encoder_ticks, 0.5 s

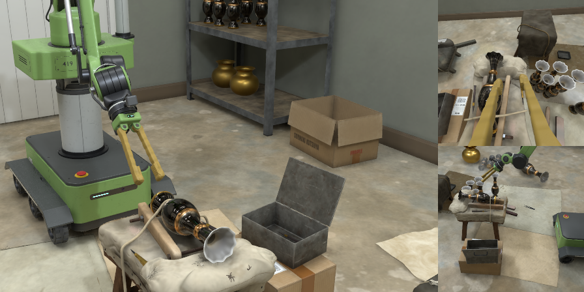R joints 13 59 153 13 46 -28, 935 -160 516, 71 1 -70, 12 -99 11, 39. Torso joints 21. Camera 1983 -653 1026, -78 51 -36, 55 84 1
2193,2718,3785,2202,2569,1729,39,21

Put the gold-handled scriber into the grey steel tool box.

2218,2844,3793,2211,2566,1818,39,21
